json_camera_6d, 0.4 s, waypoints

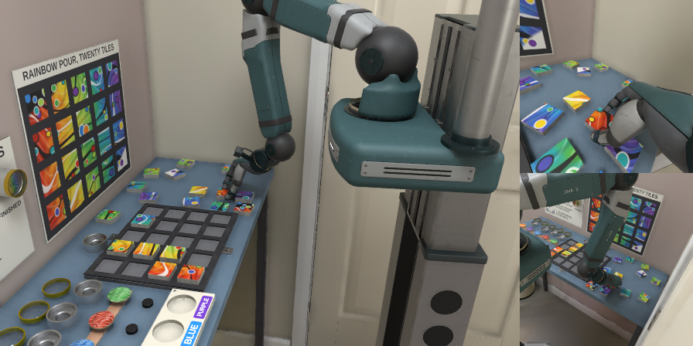R -93 50 1279, -52 82 26, -21 -41 89, 26, tips 15 18 124, 15 76 125, 7 44 71. Base. Camera 593, 2 -91 -41
{"arm": {"position": [-0.093, 0.050, 1.279], "rotation": [-0.828, -0.405, -0.387, -0.213, -0.412, 0.886], "gripper": 0.026, "thumb": [0.015, 0.018, 0.124], "index": [0.015, 0.076, 0.125], "middle": [0.007, 0.044, 0.071]}, "base": [0.000, 0.000, 0.000]}

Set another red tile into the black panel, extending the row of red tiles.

{"arm": {"position": [-0.096, 0.050, 1.278], "rotation": [-0.812, 0.037, -0.582, -0.555, -0.353, 0.753], "gripper": 0.011, "thumb": [0.016, 0.029, 0.123], "index": [0.016, 0.066, 0.124], "middle": [0.007, 0.044, 0.067]}, "base": [0.000, 0.000, 0.000]}
